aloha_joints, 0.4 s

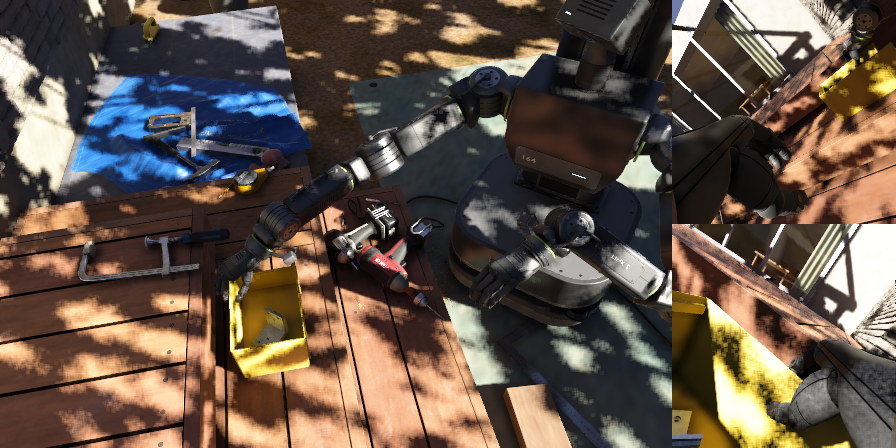R joints 69 31 -41 29 40 -32 23, 773 -457 236, 41 2 -91, 83 -42 37, 8, tips 13 29 104, 18 50 105, 3 48 106, -11 50 102, -24 52 92. L joints 52 29 -53 124 21 -75 45, 522 3 317, 40 -20 -89, -80 40 -45, 35, tips 13 -16 104, 18 -63 106, 3 -63 105, -10 -63 102, -23 -65 92. Torso joints 138. Camera 1117 130 1135, -53 -43 -73, -58 81 -6
[0.911, 0.498, -0.924, 2.169, 0.375, -1.316, 0.791, 0.43, 0.013, -0.016, 0.104, 0.018, -0.063, 0.106, 0.003, -0.063, 0.105, -0.010, -0.063, 0.102, -0.023, -0.065, 0.092, 1.209, 0.548, -0.720, 0.501, 0.702, -0.551, 0.400, 0.10, 0.013, 0.029, 0.104, 0.018, 0.050, 0.105, 0.003, 0.048, 0.106, -0.011, 0.050, 0.102, -0.024, 0.052, 0.092, 0.138]

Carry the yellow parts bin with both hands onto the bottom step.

[0.910, 0.498, -0.924, 2.169, 0.375, -1.316, 0.791, 0.42, 0.012, -0.016, 0.105, 0.018, -0.063, 0.106, 0.003, -0.063, 0.105, -0.010, -0.063, 0.102, -0.023, -0.065, 0.092, 1.210, 0.549, -0.720, 0.501, 0.702, -0.551, 0.400, 0.00, 0.013, 0.039, 0.103, 0.017, 0.045, 0.104, 0.004, 0.041, 0.105, -0.011, 0.041, 0.102, -0.023, 0.043, 0.092, 0.138]
